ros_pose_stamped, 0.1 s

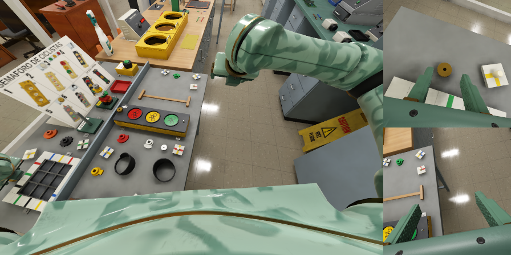R 474 -150 314, 63 -11 -77, -22 -97 -4, 90. L 262 723 48, 9 65 -75, 99 -14 0, 46. Base. Camera 108 -4 590, 53 -3 -85, -6 -100 0
right_pose: {position: {x: 0.4744, y: -0.1501, z: 0.3142}, orientation: {x: 0.934, y: -0.111, z: 0.338, w: 0.021}}
right_gripper: {position: 0.0905}
left_pose: {position: {x: 0.2621, y: 0.7228, z: 0.0484}, orientation: {x: -0.707, y: -0.614, z: -0.266, w: 0.229}}
left_gripper: {position: 0.0459}
base: {forward: 0.0000, left: 0.0000, turn_left: 0.000}

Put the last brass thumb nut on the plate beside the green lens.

right_pose: {position: {x: 0.4742, y: -0.1505, z: 0.3143}, orientation: {x: 0.934, y: -0.112, z: 0.338, w: 0.021}}
left_pose: {position: {x: 0.2642, y: 0.7368, z: 0.0329}, orientation: {x: -0.707, y: -0.614, z: -0.267, w: 0.229}}
base: {forward: 0.0000, left: 0.0002, turn_left: 0.000}
